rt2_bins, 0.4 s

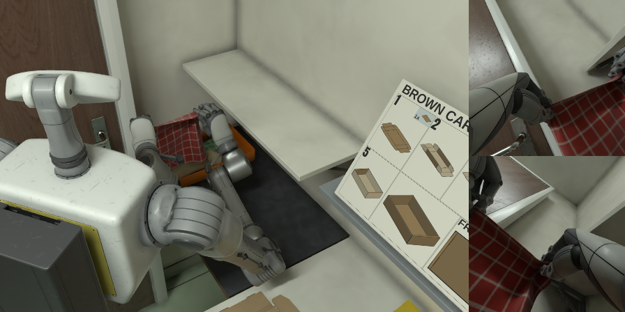R 668 15 271, 59 80 -1, 0 1 100, 0, tips 17 41 135, 26 54 136, 6 52 136, -11 51 131. L 519 129 278, 69 47 -55, -40 -38 -83, 0, tips 17 -42 135, 25 -53 135, 7 -53 136, -11 -51 132. Base. Camera -462 -523 1108, 72 27 -64, 34 -94 -1

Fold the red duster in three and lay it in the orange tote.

0 141 117 128 136 124 133 255 128 128 128 128 128 128 128 128 128 128 128 128 143 121 132 135 129 131 255 128 128 128 128 128 128 128 128 128 128 128 128 128 128 128
